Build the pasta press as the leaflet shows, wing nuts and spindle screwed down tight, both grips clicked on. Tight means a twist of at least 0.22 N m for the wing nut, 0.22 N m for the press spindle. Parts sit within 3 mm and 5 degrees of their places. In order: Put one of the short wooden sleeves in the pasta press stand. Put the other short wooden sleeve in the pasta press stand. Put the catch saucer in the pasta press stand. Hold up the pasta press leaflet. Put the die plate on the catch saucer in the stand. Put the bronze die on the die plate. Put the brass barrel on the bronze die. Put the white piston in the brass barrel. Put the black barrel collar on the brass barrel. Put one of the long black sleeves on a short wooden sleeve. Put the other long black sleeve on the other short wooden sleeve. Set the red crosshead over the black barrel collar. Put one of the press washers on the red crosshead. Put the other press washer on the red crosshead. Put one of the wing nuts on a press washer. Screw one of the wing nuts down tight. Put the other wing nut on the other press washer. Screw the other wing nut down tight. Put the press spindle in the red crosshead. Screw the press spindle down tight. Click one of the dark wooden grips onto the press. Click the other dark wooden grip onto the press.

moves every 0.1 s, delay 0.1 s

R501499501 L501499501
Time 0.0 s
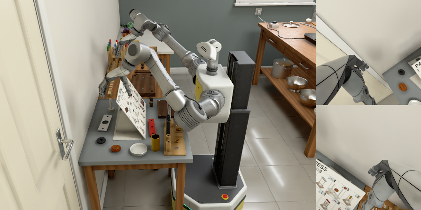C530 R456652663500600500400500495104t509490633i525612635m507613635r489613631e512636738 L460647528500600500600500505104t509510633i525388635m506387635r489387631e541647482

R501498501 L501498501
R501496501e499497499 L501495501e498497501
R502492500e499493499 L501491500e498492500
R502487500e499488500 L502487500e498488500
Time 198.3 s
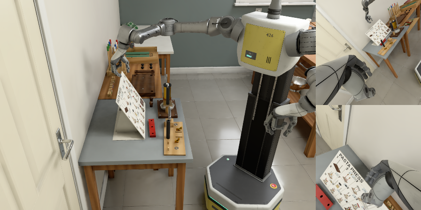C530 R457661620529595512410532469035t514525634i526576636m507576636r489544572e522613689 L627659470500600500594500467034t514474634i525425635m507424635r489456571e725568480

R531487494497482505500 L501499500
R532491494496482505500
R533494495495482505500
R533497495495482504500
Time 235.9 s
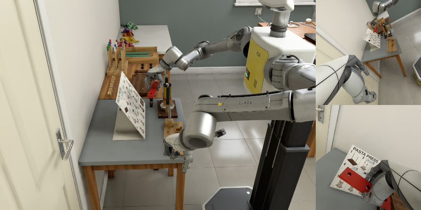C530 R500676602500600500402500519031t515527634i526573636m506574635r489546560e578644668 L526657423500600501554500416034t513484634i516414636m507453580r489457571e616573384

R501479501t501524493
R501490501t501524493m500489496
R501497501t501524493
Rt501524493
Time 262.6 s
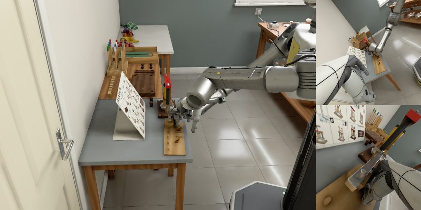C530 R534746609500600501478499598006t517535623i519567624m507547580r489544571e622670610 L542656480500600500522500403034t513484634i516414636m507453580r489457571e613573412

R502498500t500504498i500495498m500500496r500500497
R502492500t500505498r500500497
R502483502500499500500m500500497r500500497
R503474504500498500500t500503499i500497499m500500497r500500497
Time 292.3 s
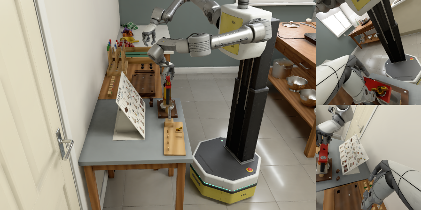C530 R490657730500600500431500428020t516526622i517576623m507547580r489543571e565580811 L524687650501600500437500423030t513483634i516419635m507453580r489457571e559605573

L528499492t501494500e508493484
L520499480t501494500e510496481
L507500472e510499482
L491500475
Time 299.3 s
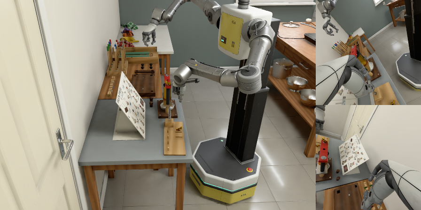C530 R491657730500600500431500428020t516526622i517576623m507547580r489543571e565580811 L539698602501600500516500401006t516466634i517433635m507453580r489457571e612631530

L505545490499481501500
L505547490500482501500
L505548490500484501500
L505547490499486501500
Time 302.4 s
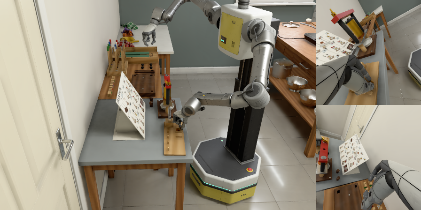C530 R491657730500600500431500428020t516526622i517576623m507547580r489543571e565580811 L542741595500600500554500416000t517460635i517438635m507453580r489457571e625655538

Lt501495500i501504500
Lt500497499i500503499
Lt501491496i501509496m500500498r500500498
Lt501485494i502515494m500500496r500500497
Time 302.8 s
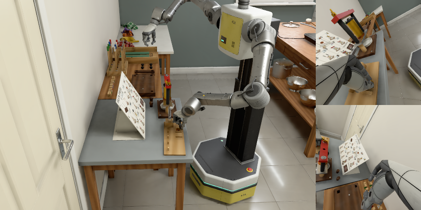C530 R491657730500600500431500428020t516526622i517576623m507547580r489543571e565580811 L542741595500600500554500416000t517457635i518439636m507453580r489457571e625655538

L501498500t502483493i503516493r500500497
L501493500t502484494m500500497r500500497
L502486500t502484494i503515494m500500497r500500497
L503477503t501484494m500500497r500500497
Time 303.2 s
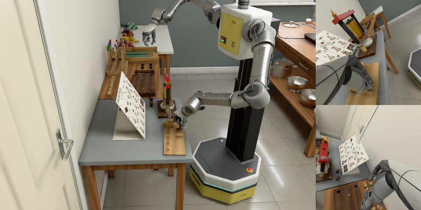C530 R491657730500600500431500428020t516526622i517576623m507547580r489543571e565580811 L542740595500600500554500416000t517456634i518441635m507453576r489456567e625655537

L504468506500499500500t501484494m500500497r500500497
L505457508500497500500t502484494m500500497r500499497
L506448510500496500500t501484494m500500497r500499497
L508444511500496500500t502484494m500500497r500499497
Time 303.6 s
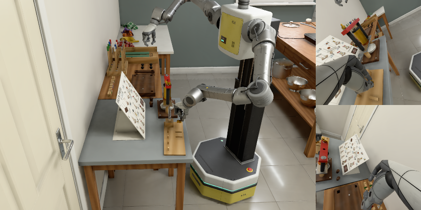C530 R491657730500600500431500428020t516526622i517576623m507547580r489543571e565580811 L543725597499600500556500417000t517456634i519441635m507453572r489456564e628650534

L507442511501496500500t502484494m500500497r500499498
L507442512501496499500t502484494m500499497
L506443513500496499500t502484494r500498499
L504446518500495500500t502484494m500499499
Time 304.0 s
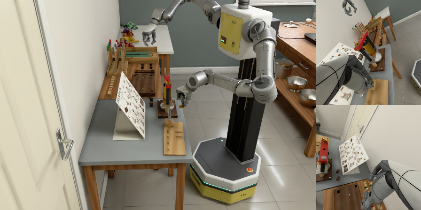C530 R491656730500600500431500428020t516526622i517576623m507547580r489543571e565580811 L546701602500600500561500421000t517456634i519441635m507452568r489455561e630642530

L501449525500495500500t502484494
L497457536500495499500t502484494
L491466544500495499500t502484494
L486479551500495500500
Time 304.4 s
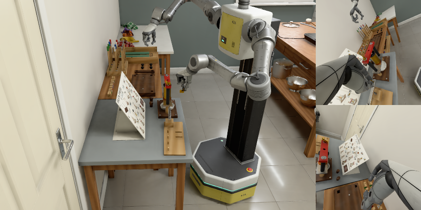C530 R491656730500600500431500428020t516526622i517576623m507547580r489543571e565580811 L545682614500600500567500426000t517456634i519440635m507452568r489453560e622639530

L484489554501495500500
L483495555501495500500
L483498555500495501500
L482499554500495501500
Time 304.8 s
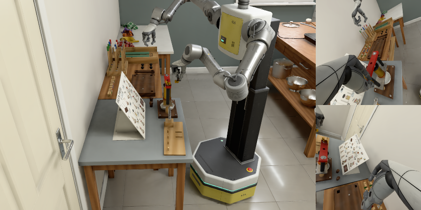C530 R490657730500600500431500428020t516526622i517576623m507547580r489543571e565580811 L537678636501600500572500431000t517456634i519440635m507452568r489453560e602646543

L482499555500496501500
L482499555500496501500
L483499554500496501500
L483499552500496501500
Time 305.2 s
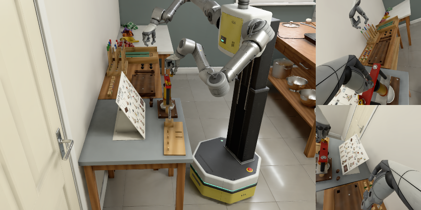C530 R490657730500600500431500428020t516526622i517576623m507547580r489543571e565580811 L529678659500600500576499436000t517456634i519440635m507452568r489453560e584652563

L484500548500496501500
L489505535
L494510520
L498508506
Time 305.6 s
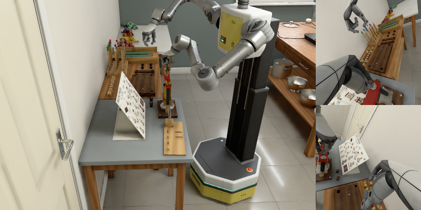C530 R490657731500600500431500428020t516526622i517576623m507547580r489543571e565580811 L523679677500600499579499439000t517456634i519440635m507452568r489453560e573654581

L501503500
hold
hold
L501500499501500501500
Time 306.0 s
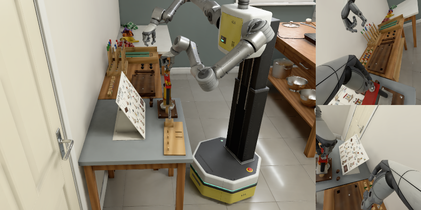C530 R491656730500600500431500428020t516526622i517576623m507547580r489543571e565580811 L523681678500600500579500439000t517456634i519440635m507452568r489453560e573655583

L502502498501500502500
L503503498500500503500
L503503498500500503500
L502505498
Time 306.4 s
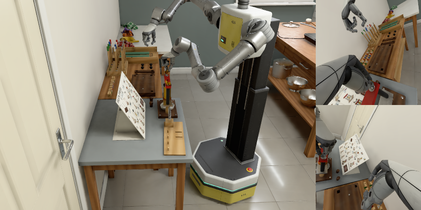C530 R491657730500600500431500428020t516526622i517576623m507547580r489543571e565580811 L523682678497600500579502439000t517456634i519440635m507452568r489453560e574657582

L501507498500501501500
L501504499500508500500
L502501498500516500500
L503500497500520500500
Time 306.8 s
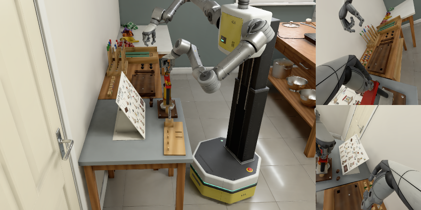C530 R491656730500600500431500428020t516526622i517576623m507547580r489543571e565580811 L523684677496600500574503433000t517456634i519440635m507452568r489453560e576657581

L503499497500520500500e494480484
L503499497501520500500
L503499497501521500500
L502499496500521500500
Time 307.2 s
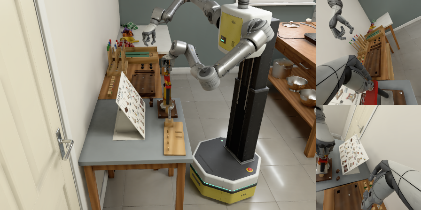C530 R490657730500600500431500428020t516526622i517576623m507547580r489543571e565580811 L523684676496600502552504415000t517456634i519440635m507452568r489453560e574650575

L502499496500521500500
L502499496500520500500
L502499497500519499500
L501498498500512499500
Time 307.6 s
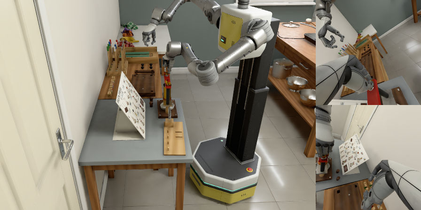C530 R491657730500600500431500428020t516526622i517576623m507547580r489543571e565580811 L524684675496600502525503403000t518456634i519440635m507452568r489453560e570641571

L501496498
L502496499500501500500
hold
hold
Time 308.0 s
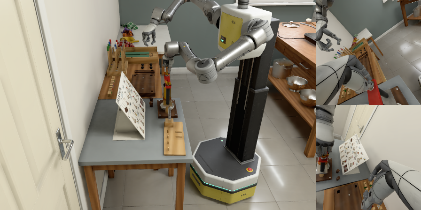C530 R490657730500600500431500428020t516526622i517576623m507547580r489543571e565580811 L524684675497600503518503402000t517456634i519440635m507452568r489453560e569638571

Lt503489496i501512495
Lt501496499i500504499
Lt500501500i500499500
hold
Li500499500
Lt500501500i500499500
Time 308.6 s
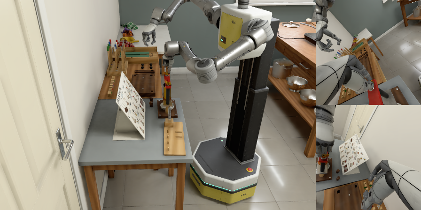C530 R491656730500600500431500428020t516526622i517576623m507547580r489543571e565580811 L524683675497600503518503402000t517458634i518438636m507452568r489453560e569638571

Lt500503500i500497500
Lt498509500i499493500m500501503r500501503
Lt498511500i498490500m500500505r500501506
Lt498512500i498489500m500501508
Lt498512500i499488500m500501507r500501506
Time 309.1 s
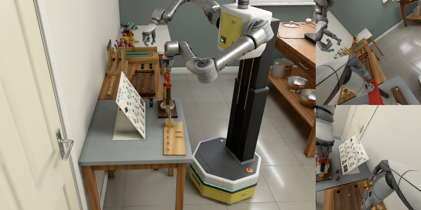C530 R491657730500600500431500428020t516526622i517576623m507547580r489543571e565580811 L524683675497600503518503402007t516465634i518432636m507452570r489454563e569638571

Lt498510500i499490500m500499504r500502505
Li500494500m500500502r500502504
L501499499i500498500m500500502
Lm500501503r500500501
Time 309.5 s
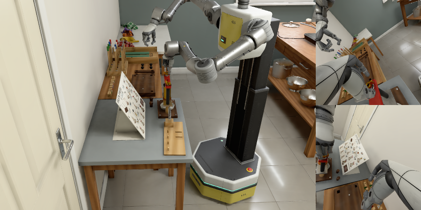C530 R491657730500600500431500428020t516526622i517576623m507547580r489543571e565580811 L524683675497600503518503402026t514478634i516419636m507452577r489456570e569638571

Lr500500501
L501500500
L497503502
L491507504
L486505504
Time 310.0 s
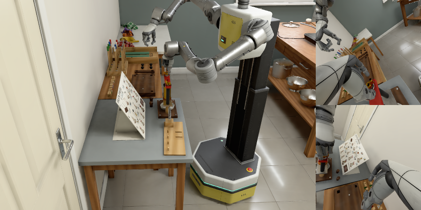C530 R491656730500600500431500428020t516526622i517576623m507547580r489543571e565580811 L523684675497600503518503402027t514479634i516419636m507453580r489456571e568638572

L483501505
L484499508
L488499513
L494499517498500500500
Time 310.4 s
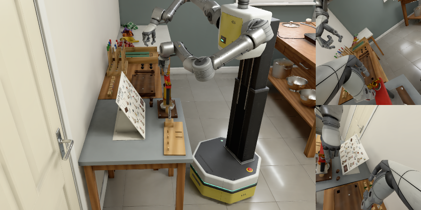C530 R490657730500600500431500428020t516526622i517576623m507547580r489543571e565580811 L516686678498600503518503402027t514479634i516419636m507453580r489456571e565637577

L500500521497500500500
L512500522
L523499518499500501500t501497499
L529499503t501496499
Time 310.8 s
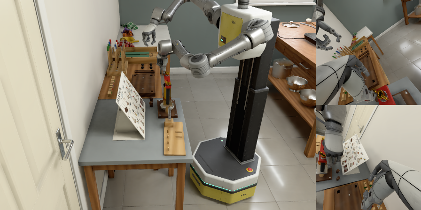C530 R490657730500600500431500428020t516526622i517576623m507547580r489543571e565580811 L515686686498600500518500402030t513482635i516419636m507453580r489456571e562636584

L528499486t501496499
L515500473
L499500470
L482500480t499504501
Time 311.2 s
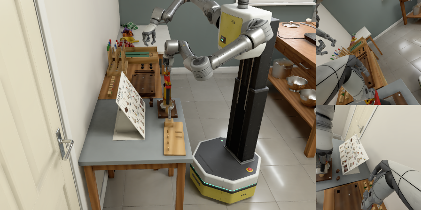C530 R491656731500600500431500428020t516526622i517576623m507547580r489543571e565580811 L525686683497600499517500402023t515475633i516419636m507453580r489456571e565639579

L472500494t499505501
L474500512t499505501
L486499525t500502500
L506499528
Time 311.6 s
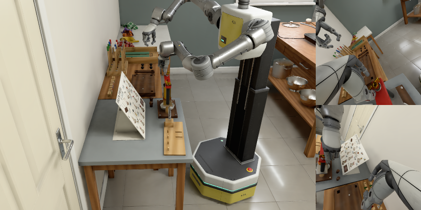C530 R491656730500600500431500428020t516526622i517576623m507547580r489543571e565580811 L516686680498600499518500402029t513481634i516419636m507453580r489456571e564636580

L521498521
L530498504t501495500
L530499487t501495500
L517500474
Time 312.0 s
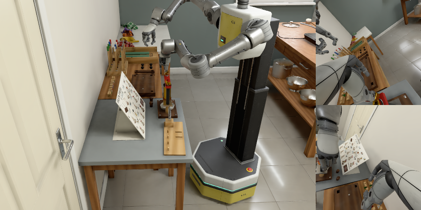C530 R490657731500600500431500428020t516526622i517576623m507547580r489543571e565580811 L520686688497600499517500402028t514480634i516419636m507453580r489456571e563638584

L499501470
L482501479
L473500493t499504501
L475499511t499504501
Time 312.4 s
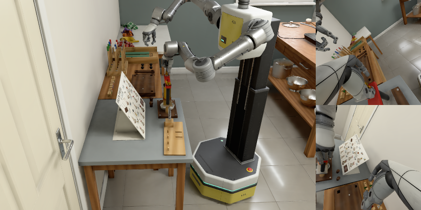C530 R491656730500600500431500428020t516526622i517576623m507547580r489543571e565580811 L522686678497600500518500402024t514476634i516419636m507453580r489456571e566638576

L485499524t500502500
L504499527
L521498521
L530498506t501495499
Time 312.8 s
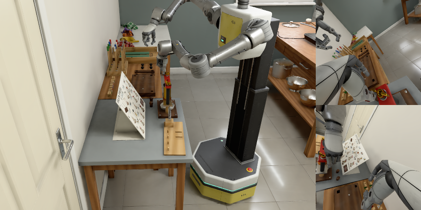C530 R490657730500600500431500428020t516526622i517576623m507547580r489543571e565580811 L515687685498600499518499402032t513484635i516419636m507453580r489456571e562636584

L530499489t501495499
L518501475
L501501470
L483500478
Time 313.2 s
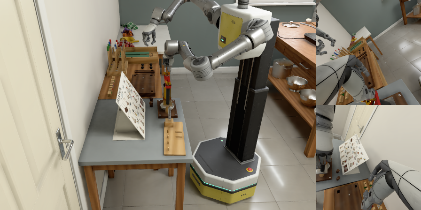C530 R491656730500600500431500428020t516526622i517576623m507547580r489543571e565580811 L525686684497600499517500402023t514475633i516419636m507453580r489456571e565639579

L473500491t499504501
L474500510t499505501e487490519
L484499524
L503499528
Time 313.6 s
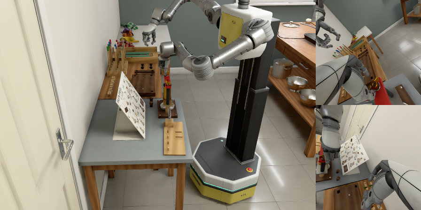C530 R491656730500600500431500428020t516526622i517576623m507547580r489543571e565580811 L516687679498600500518500402029t513481634i516419636m507453580r489456571e564636579

L520498522
L530499506t501495500
L530499490t501495500
L519500478t501497500
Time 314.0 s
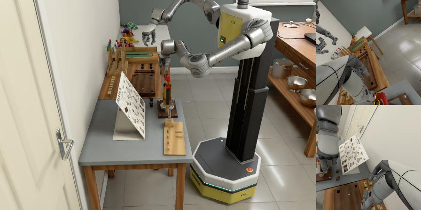C530 R490657731500600500431500428020t516526622i517576623m507547580r489543571e565580811 L520687688497600499517500401028t513481634i516419636m507453580r489456571e562637584

L506500474
L495500479t500502500
L491500487t499504500
L493500493t499505500
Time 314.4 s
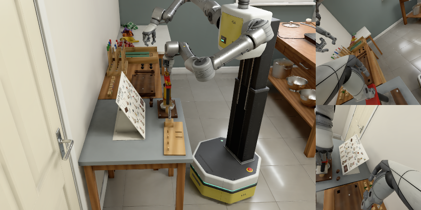C530 R491656730500600500431500428020t516526622i517576623m507547580r489543571e565580811 L524687679497600500518500402023t514475634i516419636m507453580r489456571e566638576

hold
Lt499505501
L501499499500500500500
L500499499
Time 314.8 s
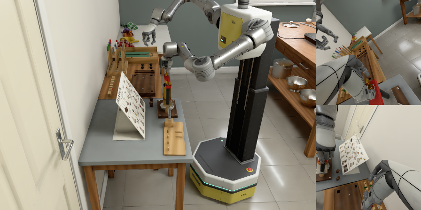C530 R491657730500600500431500428020t516526622i517576623m507547580r489543571e565580811 L522687678498600499518500402027t514479634i516419636m507453580r489456571e566637575

L495499499t500501500
L488499499
L484499503
L484499509t500499500
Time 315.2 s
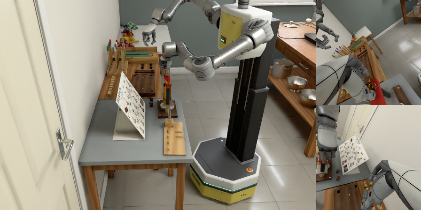C530 R491656730500600500431500428020t516526622i517576623m507547580r489543571e565580811 L519687678498600499518500402029t513481635i516419636m507453580r489456571e565636576

L491499519
L501499527t501497499
L516499523t501495499
L528499512t501494499
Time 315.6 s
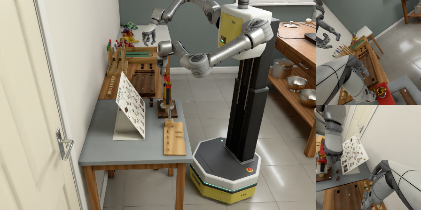C530 R490657730500600500431500428020t516526622i517576623m507547580r489543571e565580811 L515687684498600499518500402032t513484635i516419636m507453580r489456571e562636584

L529499494t501494499
L523500479t501496500
L507501473
L492501476t500503501
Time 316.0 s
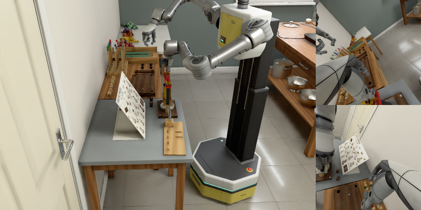C530 R491657731500600500431500428020t516526622i517576623m507547580r489543571e565580811 L524687684497600499517500402022t515474633i516419636m507453580r489456571e565638580

L482500487t499505501
L480499497t499506501
L483499506t499504500
L489499510
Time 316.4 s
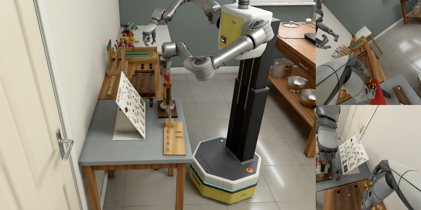C530 R491656730500600500431500428020t516526622i517576623m507547580r489543571e565580811 L519687678498600499518500402027t514479634i516419636m507453580r489456571e565636577

L494498512
L497498511t501495500
L500498510t502491500
L501498508t502488500
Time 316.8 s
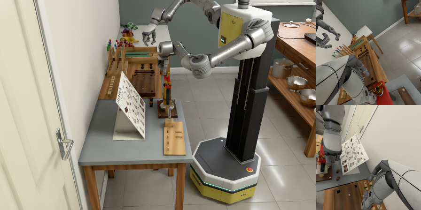C530 R491656730500600500431500428020t516526622i517576623m507547580r489543571e565580811 L516687682498600499518499402037t512489634i516419636m507453580r489456571e563636582

L501498506t503484499
Lt503481499
Lt504478498
Lt504476498
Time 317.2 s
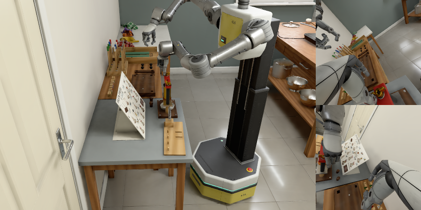C530 R490657730500600500431500428020t516526622i517576623m507547580r489543571e565580811 L515687683498600499518499402039t512491634i516419636m507453580r489456571e562636583

Lt505474497
Lt505473497
Lt505472496
Lt505471496
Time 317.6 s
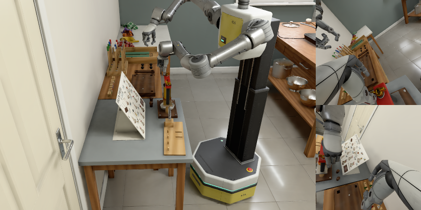C530 R490656730500600500431500428020t516526622i517576623m507547580r489543571e565580811 L515687683498600499518499402036t512488634i516419636m507453580r489456571e562636583

Lt505470495
Lt506470495
L502498506t506470494
Lt506470494
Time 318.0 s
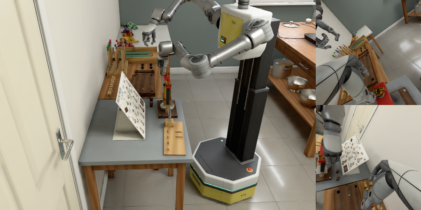C530 R490656730500600500431500428020t516526622i517576623m507547580r489543571e565580811 L515688683498600499518499402033t513485634i516419636m507453580r489456571e562636583

Lt506469494
hold
L502497505t506469494
L503496497
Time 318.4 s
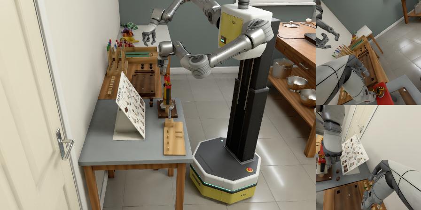C530 R490656730500600500431500428020t516526622i517576623m507547580r489543571e565580811 L515688682498600499518499402031t513484634i516419636m507453580r489456571e562636583

L504492490t506469493
L504479492
L503466497t504479494
L503465501t503484495
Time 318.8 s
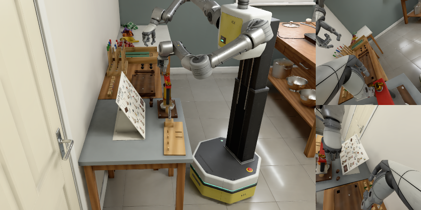C530 R490657730500600500431500428020t516526622i517576623m507547580r489543571e566580811 L516685679498600499518500402018t515470633i516419636m507453580r489456571e563634579

L503476501t498510503
L501487499t496522505
Lt496522505
Lt498514502
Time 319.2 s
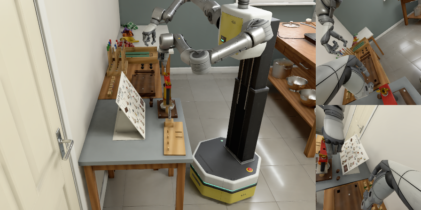C530 R491657731500600500431500428020t516526622i517576623m507547580r489543571e566580811 L516674680497600499518500402013t516465632i516419636m507453580r489456571e562629578

hold
hold
hold
L502499500
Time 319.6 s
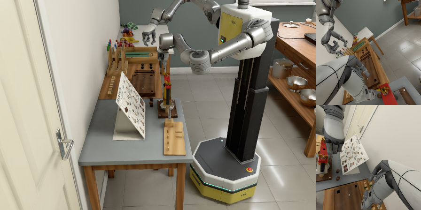C530 R490657730500600500431500428020t516526622i517576623m507547580r489543571e565580811 L516674679498600499518500402026t514479634i516419636m507453580r489456571e562629578

hold
L502499499
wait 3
Lt500501500i500499500m500500501
Lt499508502i501491502m499499513
Lt497519502i505480502m498486536
